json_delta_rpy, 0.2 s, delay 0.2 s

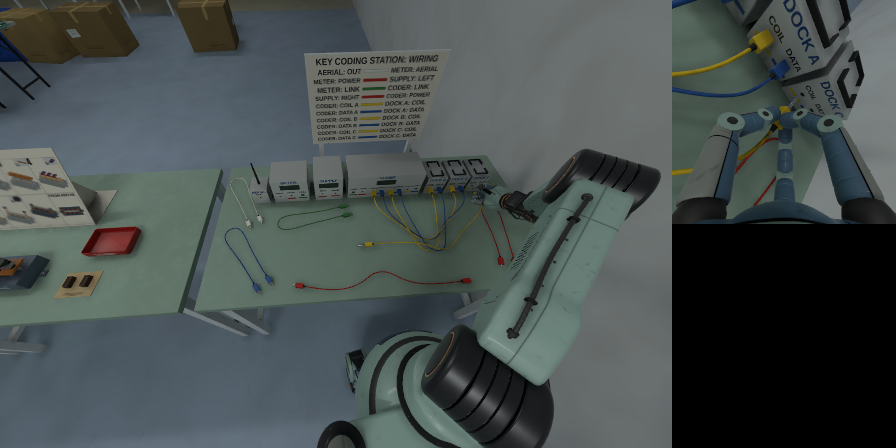R 526 -500 66, 76 -10 -64, 18 -91 36, 5, tips 0 -13 146, 2 2 140, -13 9 147. Base. Head -11 56. Camera 39 196 767, 54 -11 -83, -19 -98 0

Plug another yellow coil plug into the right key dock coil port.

{"arm": {"grip": 0.00, "thumb": {"thumb_x": 0.0, "thumb_y": -2.9, "thumb_z": 2.0}, "index": {"index_x": 2.7, "index_y": 2.6, "index_z": 2.5}, "middle": {"middle_x": -3.2, "middle_y": 1.7, "middle_z": 3.0}}}
